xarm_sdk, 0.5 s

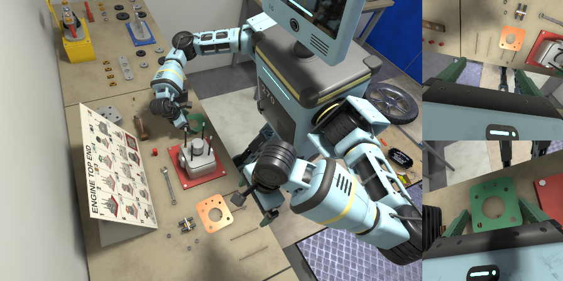R 372 -198 21, -64 -6 -77, 0 100 -7, 110. L 397 330 289, 0 0 -100, 0 -100 0, 110. Base. Camera 653 505 920, -30 -51 -81, -91 39 8
right.set_servo_cartesian([371.7, -197.7, 21.5, -174.5, -39.4, 176.7])
right.set_gripper_position(850)
left.set_servo_cartesian([396.7, 329.9, 288.7, -180.0, -0.2, 0.3])
left.set_gripper_position(850)
base.move(0.0, 0.0, 0.0)

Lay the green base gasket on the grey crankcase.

right.set_servo_cartesian([371.4, -198.6, 18.2, -179.0, -39.4, 179.6])
left.set_servo_cartesian([396.6, 329.8, 288.7, -180.0, -0.2, 0.3])
